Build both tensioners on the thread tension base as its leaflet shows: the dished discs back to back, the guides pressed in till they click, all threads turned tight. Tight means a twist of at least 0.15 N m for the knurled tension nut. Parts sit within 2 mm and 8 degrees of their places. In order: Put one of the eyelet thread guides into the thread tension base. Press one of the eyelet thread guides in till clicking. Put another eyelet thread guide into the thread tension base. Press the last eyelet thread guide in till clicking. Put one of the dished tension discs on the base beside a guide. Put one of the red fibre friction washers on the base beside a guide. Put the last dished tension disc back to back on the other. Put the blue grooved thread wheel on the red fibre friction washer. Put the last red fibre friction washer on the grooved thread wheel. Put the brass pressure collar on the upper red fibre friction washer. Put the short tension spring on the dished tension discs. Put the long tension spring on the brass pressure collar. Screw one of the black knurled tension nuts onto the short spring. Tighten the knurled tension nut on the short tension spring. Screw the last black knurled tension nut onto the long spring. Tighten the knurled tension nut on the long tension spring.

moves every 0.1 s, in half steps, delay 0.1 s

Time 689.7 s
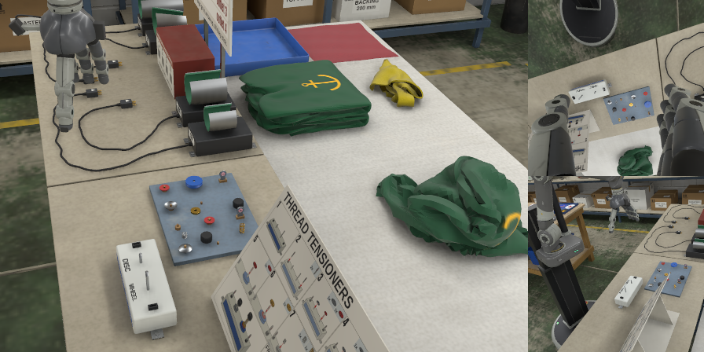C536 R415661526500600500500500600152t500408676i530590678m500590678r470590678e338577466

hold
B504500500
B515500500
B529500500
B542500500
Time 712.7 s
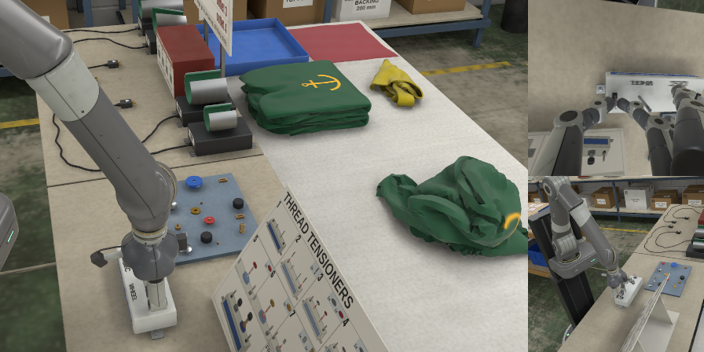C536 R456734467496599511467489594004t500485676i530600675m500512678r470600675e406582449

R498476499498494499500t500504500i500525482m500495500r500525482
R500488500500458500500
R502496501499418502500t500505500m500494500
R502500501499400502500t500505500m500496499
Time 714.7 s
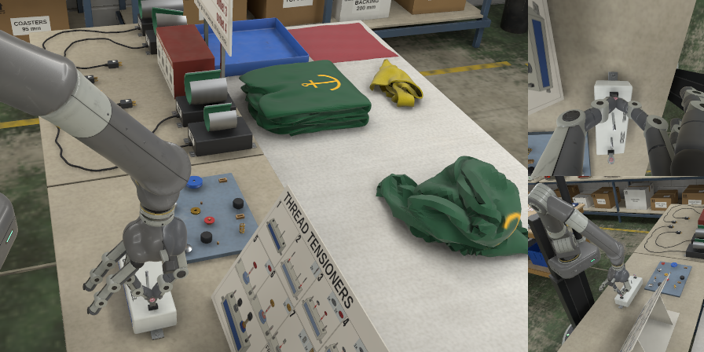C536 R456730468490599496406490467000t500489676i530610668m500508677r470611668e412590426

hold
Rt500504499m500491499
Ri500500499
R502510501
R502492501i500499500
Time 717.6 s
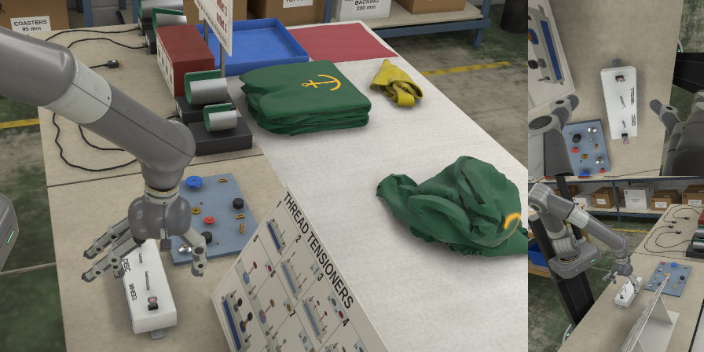C536 R458724477491600499402491484121t500424676i530625657m500568678r470624657e411589426

R507512538499528497500t500508500m500488500
R506512540499528497500t500508500m500488500
R506512540501528498500t500509500m500488499
R507512538501526498500t500509500m500488494
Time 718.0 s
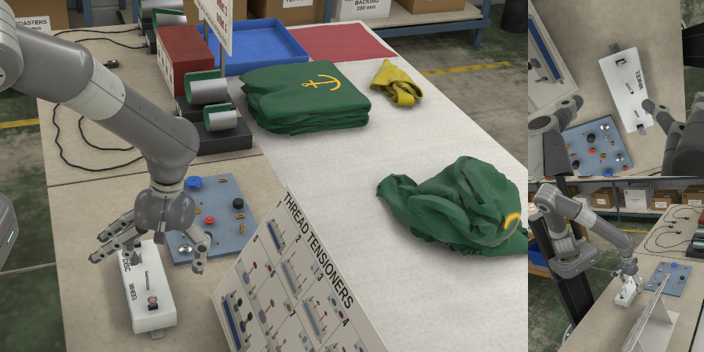C536 R459727485492600500401492507099t500432676i530625657m500554678r470624657e417591432

R507514538501526498500t500510500m500488488
R506514540501528498500t500510500m500487484
R506514540501528498500t500510500m500489488
R507514538499528497500t500510499m500497494
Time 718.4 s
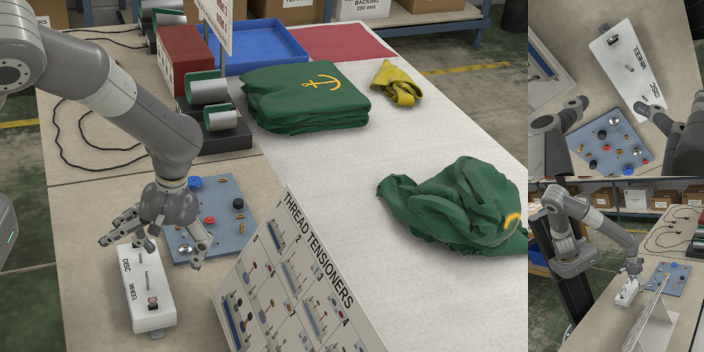C536 R461730494493600502404493528071t500442676i530625657m500537666r470624657e421593437

R507514538499528497500t500511492m500498498
R506514540501528498500t500512487m500498500
R506514540501528498500t500512484m500497500
R507514538499526497500t500512488
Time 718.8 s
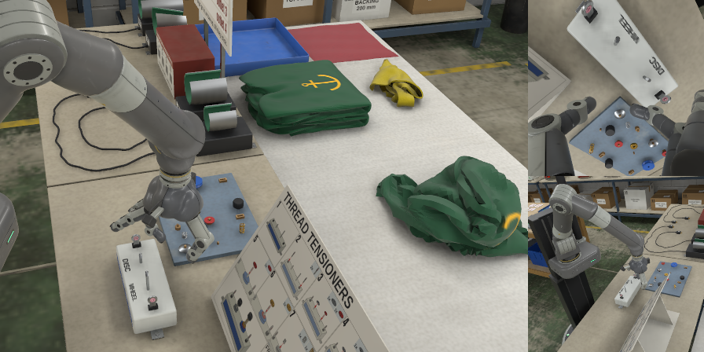C536 R462734503495600503413494549052t500457670i530625657m500532660r470624657e425595444

R505514537498526499500t500504499i500499501m500497499r500499501
R506514540500528500500t500494505i500499500m500499500r500501500
R507516538501528498500t500498500i500500499
R506518535499528497500t500502496i500501499m500501500
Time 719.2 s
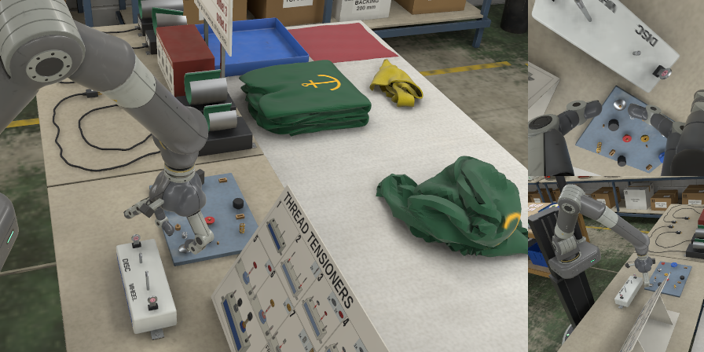C536 R464737512496600503425495566041t500464662i530624658m500529660r470624657e429597452

R505518532499524497500t500505496
R504518522501514498500t500504498
R502516513t500503499
hold
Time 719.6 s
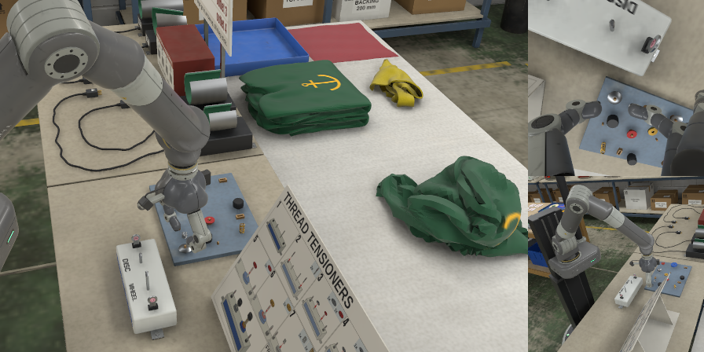C536 R465741518498600503438496578040t500466658i530625656m500529660r470625656e431600458

hold
Rt500501500
hold
R500504500
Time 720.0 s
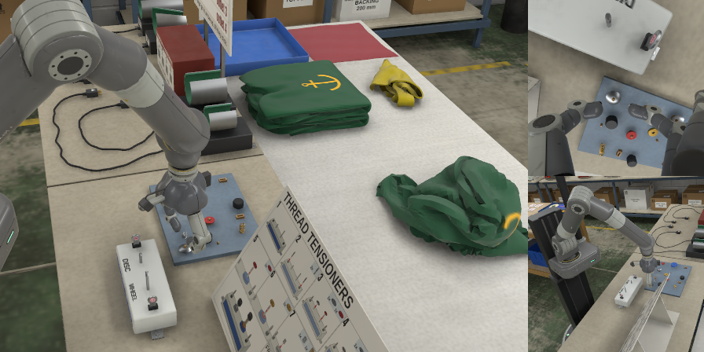C536 R465742519498600503438496578038t500468658i530625656m500529660r470625656e432601459

R501512498
R503520499
R503526499
R503526499
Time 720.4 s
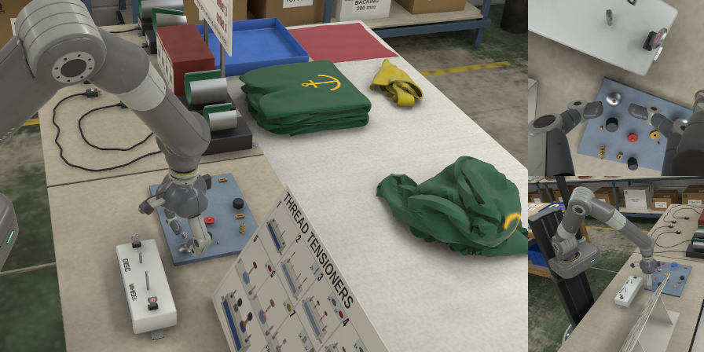C536 R466745519498600503438496578038t500468658i530625656m500530660r470625656e433602460

R500520500
R500514500t500506500m500494500
Rt500512500m500488500
hold
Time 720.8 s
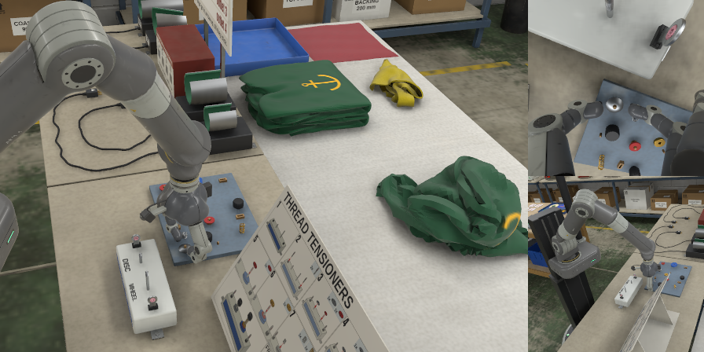C536 R466749519498600503438496578036t500469658i530625656m500528660r470625656e436605461

Rt500501499i500499501m500497499r500498501
Rt500505497i500494505m500491495r500495504
Rt500504497i500493506m500492495r500493506
Rt500503498i500492506m500496498r500494505
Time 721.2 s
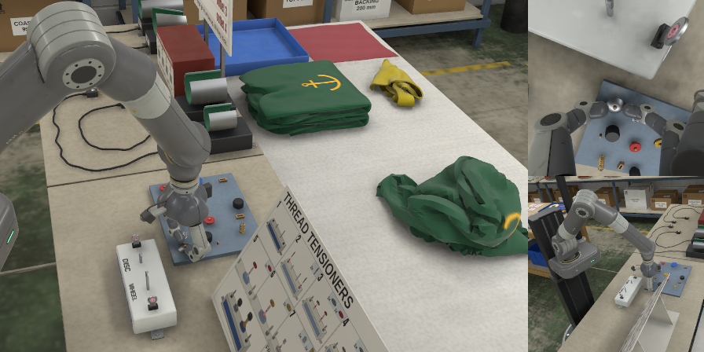C536 R466750519498600503438496578020t500476658i530623658m500520659r470623658e436605461

Rt500502499i500494505m500497499r500494505
Ri500497502
Rr500499501
hold
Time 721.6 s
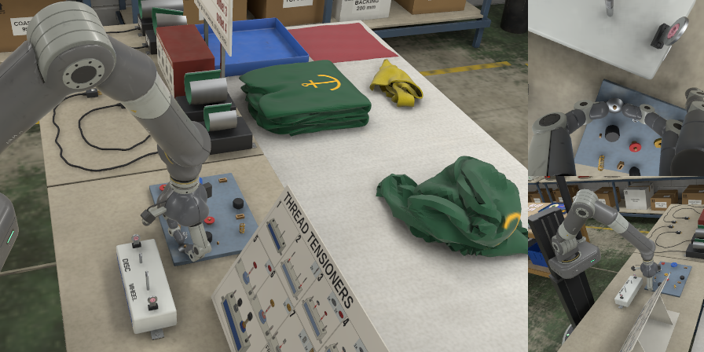C536 R466750519498600503438496578019t500477658i530615665m500520659r470616664e436605461

R500496500
R500486500
R496474495500498500500
R483464484498496499500
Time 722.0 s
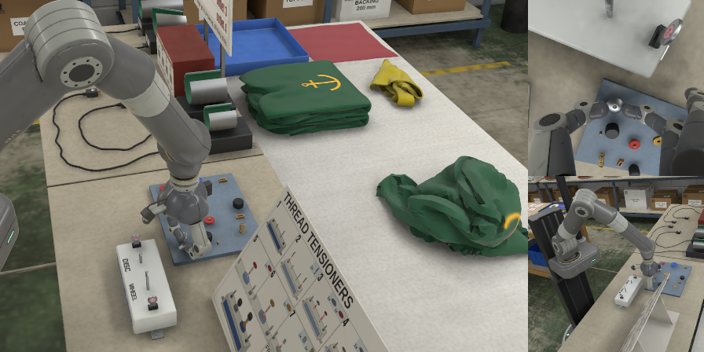C536 R466747519498600503438496578019t500477658i530615664m500519659r470616664e435604461

R471458470498492499500
R458454459498488499500
R448454449498486499500
R443456446498486499500
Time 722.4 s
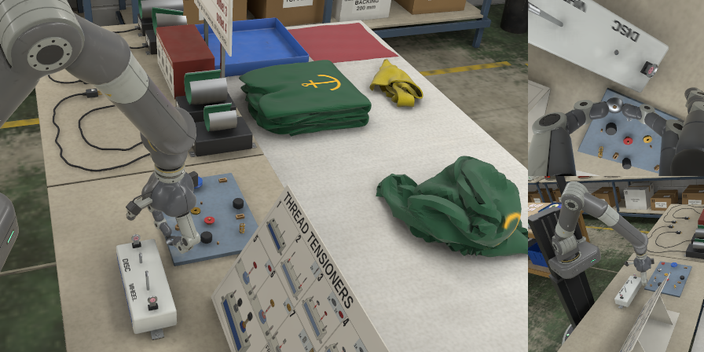C536 R458738512499600502432498573019t500477658i530615664m500519659r470616664e427596456

R443466446496486500500
R450484453496486500500
R460500465497490501500
R476514480499496502500
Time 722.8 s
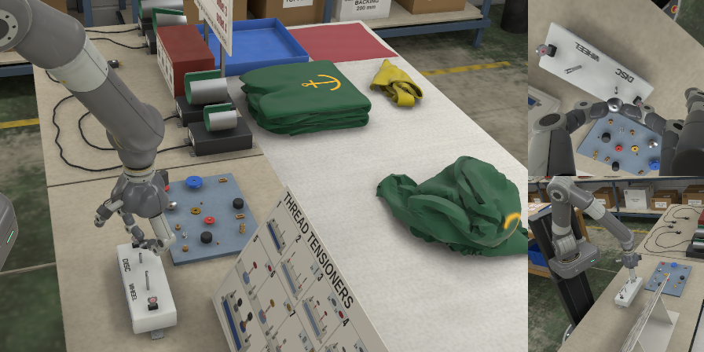C536 R447732501501600500425500566019t500477658i530615664m500519659r470616664e413586450

R492522493
hold
hold
hold
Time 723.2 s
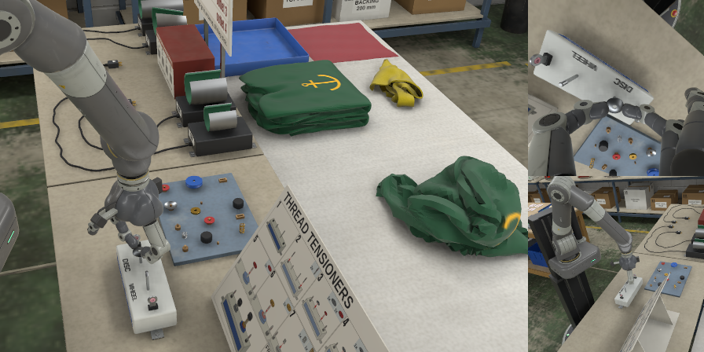C536 R445735499500600500424500565019t500477658i530615664m500519659r470616664e413586450

hold
hold
hold
R501500498
hold
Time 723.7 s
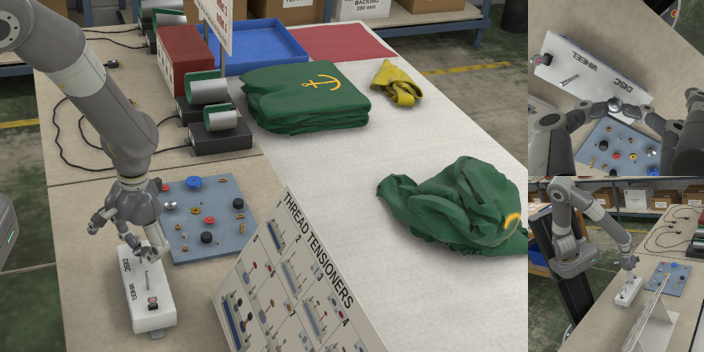C536 R445735499500600500424500565019t500477658i530615664m500519659r470616664e413586450

hold
hold
R500504500
R501508498
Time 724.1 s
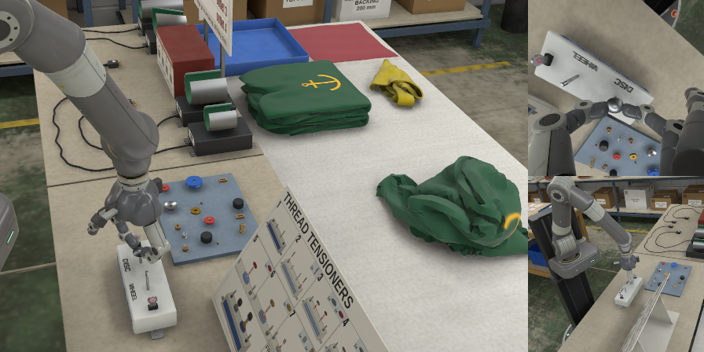C536 R445735499500600500424500565019t500477658i530615664m500519659r470616664e413586450

R502510501
R501508503
R500506500
R501506498
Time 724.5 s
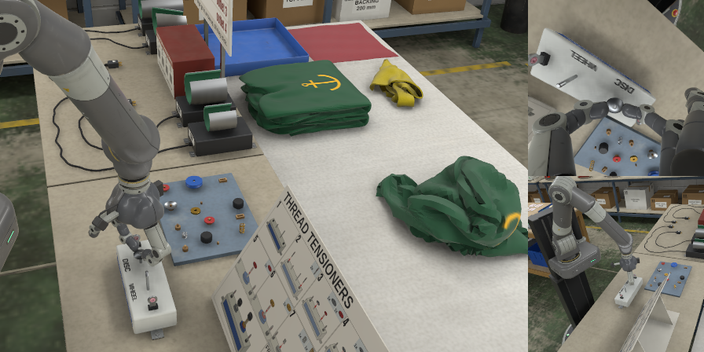C536 R445737499500600500424500565019t500477658i530615664m500519659r470616664e415587451

Rt500503499i500501500m500496499
R500502500
hold
Rt500503499
